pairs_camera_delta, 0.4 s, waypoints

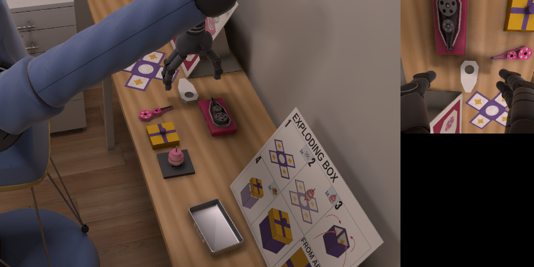R -25 -172 1810, -5 71 70, -96 17 -24, 138, tips 0 -81 177, 15 80 179, -15 79 179. Base. Camera 1239, 6 -71 -71

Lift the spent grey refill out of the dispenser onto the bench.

position x=+55 y=+57 z=-51 rotation rx=-0.2 ry=-0.4 rz=+0.4 grip=-25 thumb thumb_x=+0 thumb_y=+10 thumb_z=-1 index index_x=+0 index_y=-17 index_z=-1 middle middle_x=+0 middle_y=-17 middle_z=-1 | base forward=+0 left=+0 turn_left=+0.0
